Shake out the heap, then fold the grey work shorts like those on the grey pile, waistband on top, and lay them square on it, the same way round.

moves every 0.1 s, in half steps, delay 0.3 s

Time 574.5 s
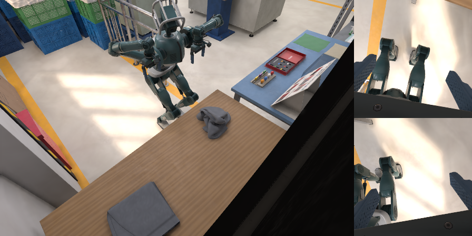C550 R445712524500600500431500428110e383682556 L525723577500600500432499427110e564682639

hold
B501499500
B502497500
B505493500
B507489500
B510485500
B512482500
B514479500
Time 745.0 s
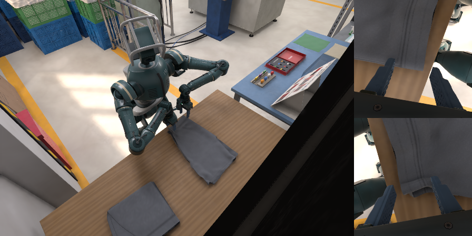C550 R474776461511599504572495431056e432729392 L497776485497599489427505569056e561711530

R500518500 L500518500e499504496
R500516500e503500500 L500518500
R500516500e501502501 L499516499
R500516500 L499516501
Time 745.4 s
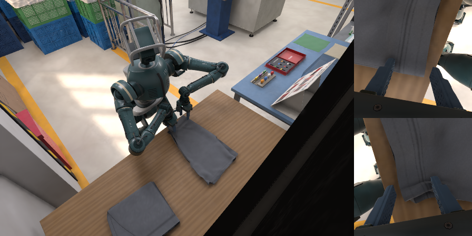C550 R474781461512599503572493431056e432731393 L497782485498599488427507568056e561714530

L500510500
hold
hold
hold
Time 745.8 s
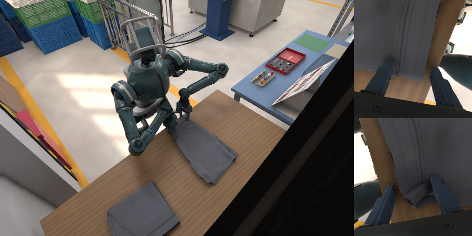C550 R474785461512599503572493431056e431732393 L497785485498599488427507568056e560715529

R500504500 L500504500
R500506500499500501494 L500506500500500500494
L501504499
R500504497501500501490 L501502499501500501493
R500504497 L503502497
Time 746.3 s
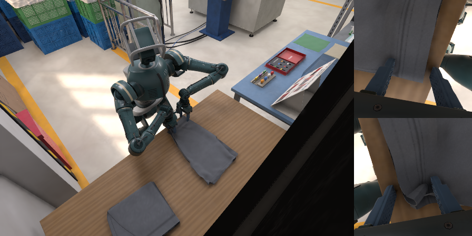C550 R474785461512599503572493431056e431732393 L497786485498599488427507568056e560716529

R501506499501500501492 L501502499500500500492
R503506497 L503502497
R500506497501500501493 L501504499501500501494
R502506496 L503504497
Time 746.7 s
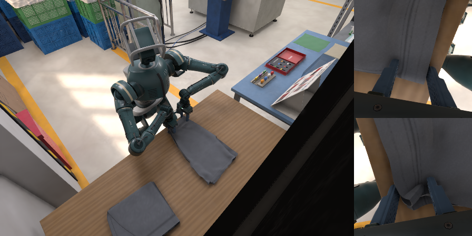C550 R475785461513599502572492431044e431732393 L497786484498599488427507568044e561716529

R501506499503500503493 L503504497503500500493
R503506497 L503504497
R500508497501500501492 L501504499501500501492
R500508497 L503504497
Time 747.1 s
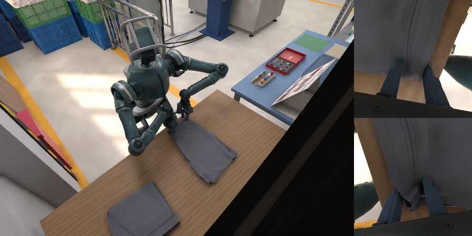C550 R476785460513599502572492431031e431732393 L498786483498599487427507568032e561716530

R500508497500500503490 L504504499500500500493
R502508496501500504490 L504504499
R502510496501500501492 L504506499501500501493
R503512494 L506506497
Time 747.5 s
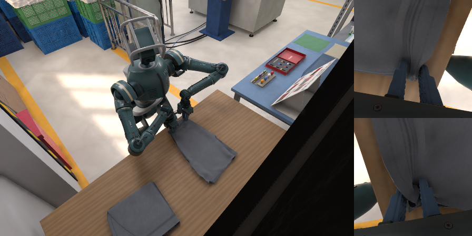C550 R476785459513599502572492431021e431732393 L498786483498599488427507568019e561715530

R504512493501500501493 L506508497503500500495
R504512493500502503493 L507508496501500499495
R504514493500502503494 L506508497
R502514496499500501494
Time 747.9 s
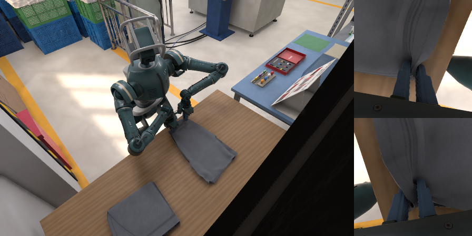C550 R477785459513599503572492431014e431731392 L499786482498599487427507568010e561715530

R502514496500500500494
hold
hold
hold
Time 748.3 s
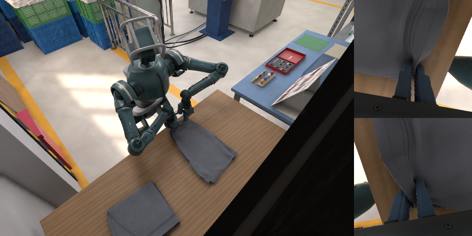C550 R477784458512599502572493431012e431731392 L499786482498599487428508569007e561715530

R506498494501500504500 L510492496504500502500
R510482490504500507500 L514478492506500503500
R513472488506500506500 L514468489504500504500
R512464486504500504500 L513464490504500504500
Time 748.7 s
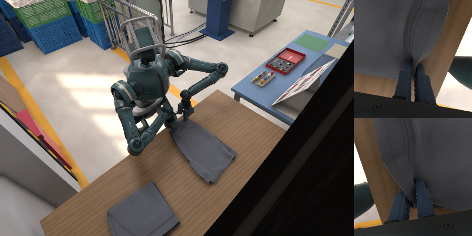C550 R477784458513599503572492431012e431731392 L499786482498599487428507569007e561715530

R510462490504500504500 L512464492504500504500
R512462489504500504500 L512464489506500503500
R516460485 L516460485503500500500
R522456479499500499500 L520458481499500499500
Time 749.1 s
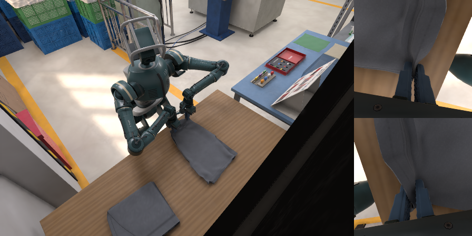C550 R480779456509599506572497431010e431728391 L502780480495599490427503569006e561710531

R523456478497500497500 L522458479497500497500
R523456478497500497500 L525456479497500497500
R523456478497500497500 L526456478497500497500
R525456477496500496500 L523456478497500497500e500468506
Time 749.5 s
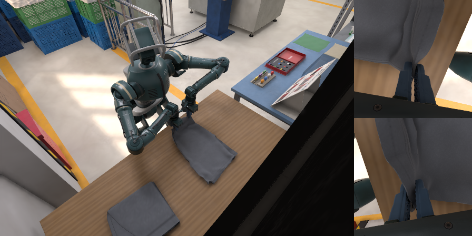C550 R482771454507599507572500431010e432722390 L505772477494600492427501569006e562705532

R523458478 L523458478497500494500
R523456478497500497500 L523458478
R523456478497500497500 L523456478497500497500
R526458478494500497500e507468499 L525458477496500496500
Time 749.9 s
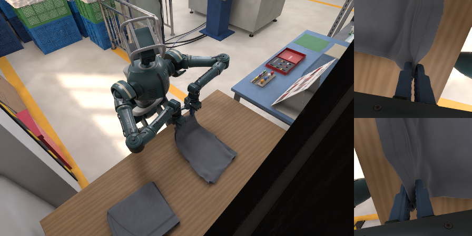C550 R488761448510599504572496431010e433717389 L510761472496599490427504569006e562699534

R529462472494500497500e504472499 L530464474496500496500
R535468467494500494500e507478502 L535468467494500494500
R538474464494500494500e501480499 L538472464494500494500
R538472464494500494500e508482503 L538472464494500494500
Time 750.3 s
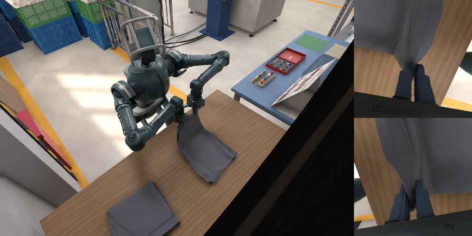C550 R493751444513599502572492431010e434711389 L516752467499599488428508569006e561694534

R539470463494500494500 L539470463493500493500
R538474464494500494500 L538474464494500494500
R539470463493500493500 L539470463493500493500
R538474464493500493500 L538474464493500493500
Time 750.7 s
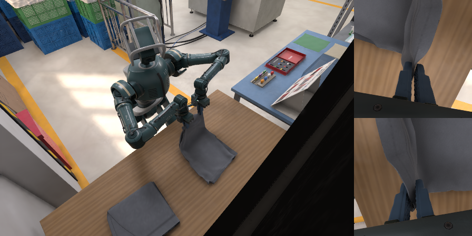C550 R500745438516599499572488432010e435706389 L522746461502599484428512568006e561691533

R539484460493500493500 L540484464493500493500
R541498459492500491500 L543496461492500491500
R542504460492500491500 L543502459490500490500e497498489
R542504460489500491500 L542504460490500490500
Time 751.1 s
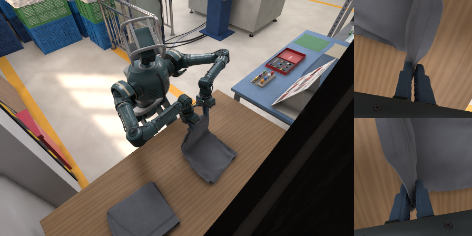C550 R509739429521598494571481432010e437704390 L532740453507598479429519567006e560690531

R542504460489500491500 L542502460492500491500
R542504460492500491500 L542504460492500491500
R541506459492500491500 L542504460490500490500
R541506459490500490500 L542504460490500490500
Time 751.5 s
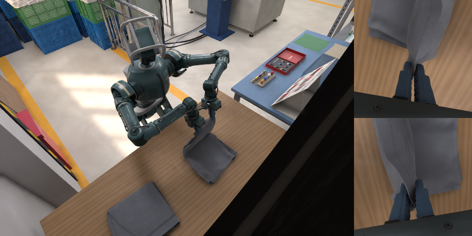C550 R519738421527596488570473434010e439703391 L541739444513596474430528566006e560690529

R538514464490500490500 L539512463492500491500
R535524467492500491500 L535524467492500491500
R533530468492500491500e506508503 L533530468492500491500
R533530468492500491500 L535528470490500490500e499512490
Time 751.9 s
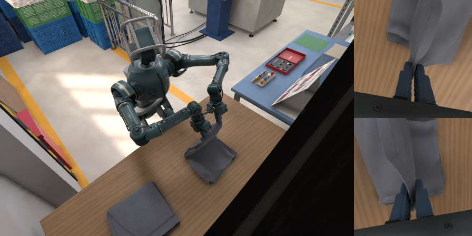C550 R527739413532593483568465435009e441704392 L549740437519593469432535565006e559692525

R533528468492500491500 L533528468490500490500e498510486
R532530467492500491500 L533528468490500493500
R532532467490500490500 L535528467490500493500
R532530470489500491500 L535530470492500491500
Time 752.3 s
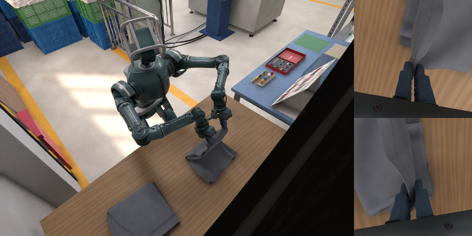C550 R536745405538589477565456438009e443706393 L558746429525589463435544562006e559695522

R529532472492500494500 L529532472493500493500
R526536475494500494500 L526536475493500493500
R523538475494500494500 L526536475493500493500
R523538475494500494500 L525536477494500494500
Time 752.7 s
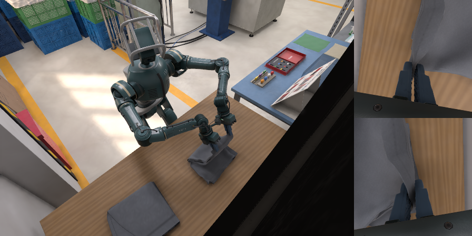C550 R543751399544585472562448441009e445710394 L565752422530585458438551559006e558699519

R525538477493500493500 L525536477494500494500
R525540477494500494500 L527538477494500494500
R525538477494500494500 L526538475494500494500
R523536475494500494500 L525536477494500494500
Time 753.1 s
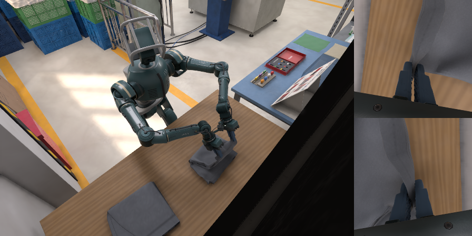C550 R548758394547583469561445443009e448714396 L570759418534582454440556557006e557704516

R517532481494500494500 L519532482496500496500
R513526488 L514526486496500496500e493510487
R512522489 L513522488
R513524488497500497500 L513522488497500497500
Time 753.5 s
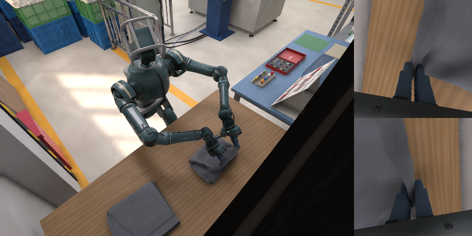C550 R554767388551579466558439445009e451719399 L576768412537579451443561555006e556710512

R513526488 L514524489
R510524488 L513524490499500499500
R512522489496502498500 L512522489497500497500
R510524490 L512522489
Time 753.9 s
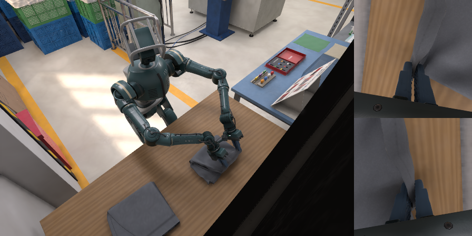C550 R557772386552578465557437446009e453722402 L579773409538577450444563554006e554712509

R506516492499500499500 L507516493
hold
hold
hold
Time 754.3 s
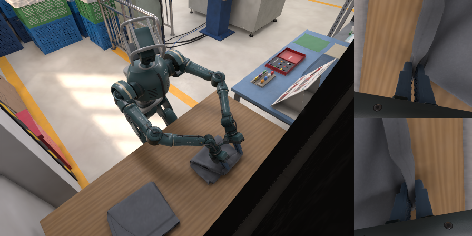C550 R560778384553576463556436447009e456725405 L582778407539576449445564553006e552716506

L503500500
hold
R501502499501500501500 L503500500
R503504497504500504500 L504502496504500504500
R504504496506500506500 L506504494506500506505
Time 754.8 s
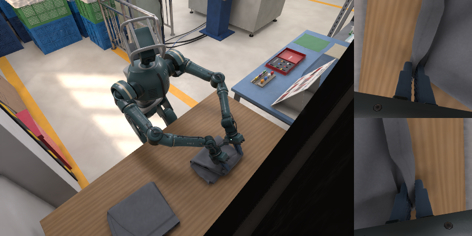C550 R560778383554576463555436447009e456725405 L582779407539576449445564553006e552716506

R504502496 L504502496
R504500496500500500505 L504500496500500500508
R506498494 L504500496
R506498494500500500507 L503500494500500500507
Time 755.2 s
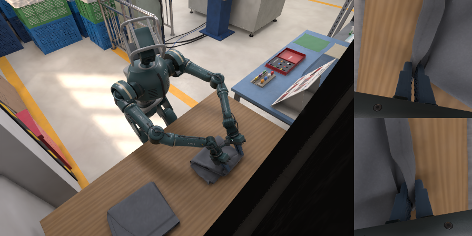C550 R561779382551579466557439445009e457725406 L583779406537579451443561555011e551717504

R504498496 L504500496
R506500497500500500507 L504498496500500500507
R506500497 L503498494
R507500493499500499500 L507500490499500499500
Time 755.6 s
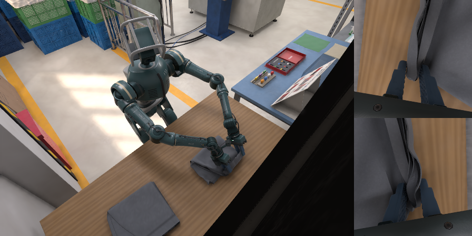C550 R562778381551579465557439445021e459725408 L584779405537578450443561554021e550717503

R514500486496500496500 L514502486496500496500
R519504482493500493500 L519502482494500494500
R519504482490500493500 L520502481493500493500
R519504479490500493500 L519502479493500493500
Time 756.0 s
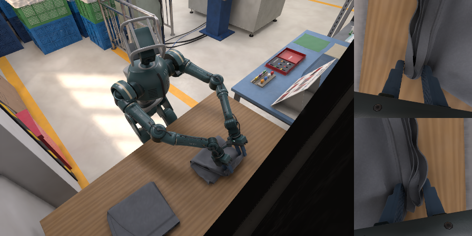C550 R563778380552578465557438446028e460725409 L586779404538578450443562554028e549717502

R519504479493500493500 L519502479493500493500
R520504481493500493500 L519502479493500493500
R519506479492500491500 L520504481493500493500
R510498485493500493503 L516494488494500494503
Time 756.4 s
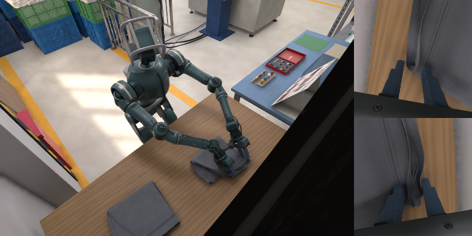C550 R568779376556573460553432450028e464725413 L590779400542574447447567551028e546719499

R497482491 L506478500
R487468495499502499504 L498464510499500499505
R484460498 L495460513
R484458501500500500503e473474460 L495460513e522468520
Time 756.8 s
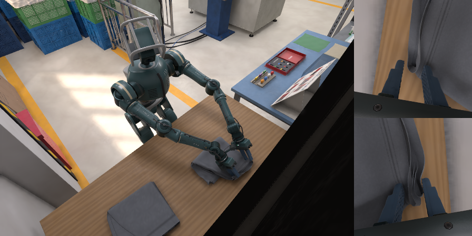C550 R571778373560568458550427453031e467726418 L593779397545569444450572548031e543722495

R486460500 L495460513
R474462502501500501500 L490464521503500503505
R456466506504500504500 L478468532504500504500
R440466507507500507505 L471466539506500506500
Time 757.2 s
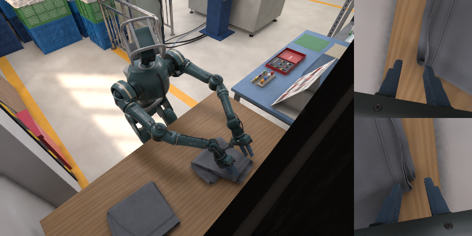C550 R567770373560568457549427453036e461722409 L592770399545569443450572548034e548716500

R436468508507500507500 L468468542507500507500
R436470508507500507500 L468470542507500507504
R436470508510500507500 L468470542507500507500
R435470510510500507504 L469470543507500507500
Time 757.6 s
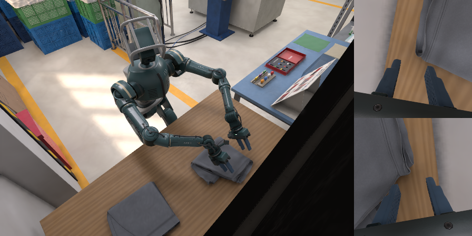C550 R557762374557571459552430451041e452718400 L587763406543572445448569550039e553710507

R436468511507500507500 L468468542507500507500e512468533
R438468510507498507500 L468470542507500507505
R436470508508500509500 L468470542507500507500
R436470508508500509505e450476482 L469470543507500507500
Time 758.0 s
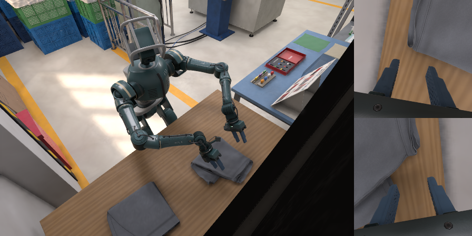C550 R545757375554575462555435447045e439714392 L581757414540576448445565553043e557705516

R438468510508500506500e445474483 L469468543507500507500
R450476509507500504500 L474476533506500506500
R476488504504500504500 L487490515
R494498500 L497498503501500501503
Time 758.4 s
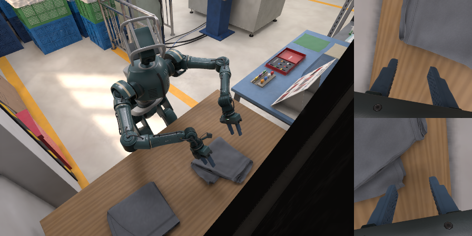C550 R529750377549580467558441444050e428710387 L573750424535580452441559556048e560699523

hold
L500500500
hold
hold
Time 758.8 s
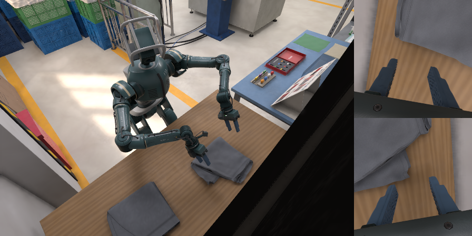C550 R524748378548582469560444443050e423708385 L571747427534582454440556557051e560697526

hold
R495516518505502509503 L482518501510500504500
R489534535511502517505 L463536505518500510505
R486542544514502520500 L453544506521500513500
R486542544515504522503 L453542506521500513503
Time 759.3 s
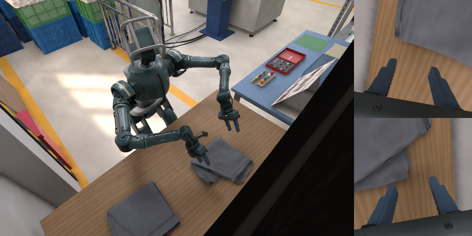C550 R524748378547583469560444443050e423708385 L571748427533582454440556557051e560697526

R486540544515504522500 L453542506521500513500e488502464
R486540544515504522503 L455544507522500515503e487504463
R485540542514504520500 L455542507522498515500e487512466
R485540545514504520503 L455542507521498513500
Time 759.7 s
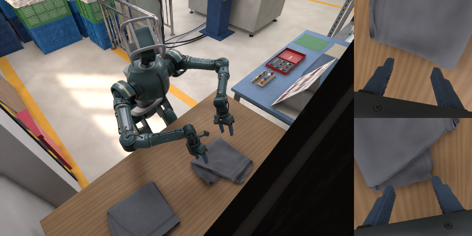C550 R521757387533591477566460436058e428709387 L561757428525591468435541564059e559699520

R485540545515502522500 L455540507521500513500
R486536541514502520500 L456538506521500513500
R492522527508502512500 L473524504513500507500
L490508501503500503503
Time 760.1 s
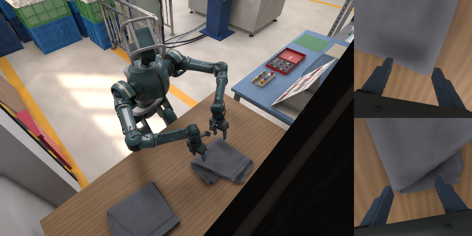C550 R518764395520597484569475432064e433712389 L552765429516597481431525568062e556701513

R499500501501500501500 L499500501500500500500
R500500500
hold
hold
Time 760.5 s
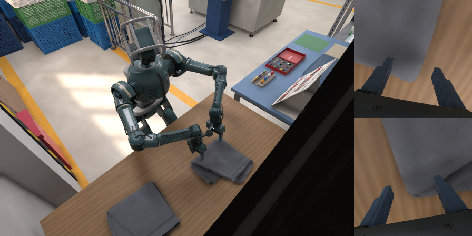C550 R516769401510599490570486430064e436714390 L546770430510599490430514570062e554704508

hold
hold
hold
hold
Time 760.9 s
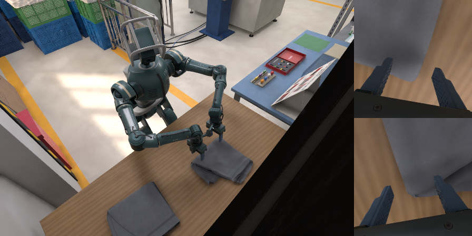C550 R516769401510599490570486430064e437714390 L546770430510599490430514570065e554704508

R500510500 L501510499
R501520499 L501520499
R501526499 L500526500
R501524499 L500524500
R500524500 L500524500
R499524499 L501524499
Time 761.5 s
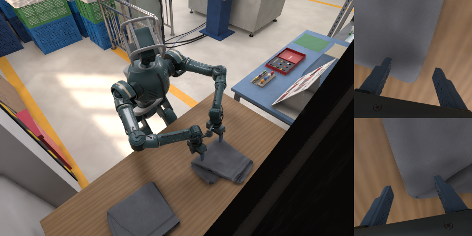C550 R517771401510599490570486430064e437715391 L546772430510599490430514570065e554705508

R500524500 L501524499
R500524500 L500524500
R500524500 L500524500
R501524499e503506503 L500524500
